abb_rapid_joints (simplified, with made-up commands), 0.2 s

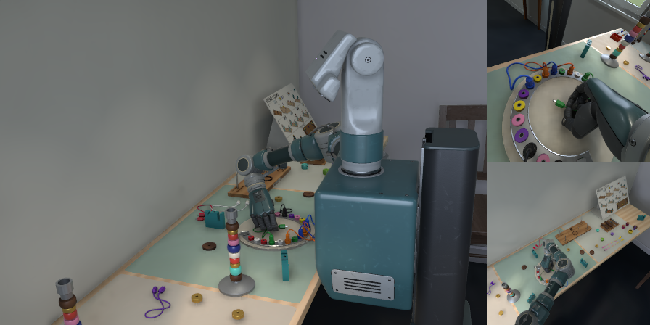R joints 82 71 -106 62 123 -101 -117, 375 -484 4, -27 -10 -96, -35 94 0, 0, tips 18 38 106, 19 52 108, 6 43 74, -10 40 66, -21 39 60. Torso joints 624. Base. Camera -61 842 699, 35 -88 -32, -93 -35 -6
MoveAbsJ [82.4,71.3,-105.8,62.4,122.6,-100.9,-117.1], v10, fine, tool0;
g_MoveTo 0.0;
Set_thumb [17.8,38.0,106.3];
Set_index [19.4,51.6,108.1];
Set_middle [6.4,43.4,74.1];
Set_ring [-9.7,40.0,66.1];
Set_little [-21.3,39.4,59.7];
Set_torso [624.4];
Set_base [0.0,0.0,0.0];

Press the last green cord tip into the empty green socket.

MoveAbsJ [82.5,71.7,-105.7,62.8,122.6,-100.8,-117.1], v10, fine, tool0;
Set_thumb [17.7,41.4,106.1];
Set_index [20.1,47.7,106.9];
Set_middle [6.3,43.5,74.2];
Set_ring [-9.7,40.0,66.3];
Set_little [-21.1,39.4,59.7];
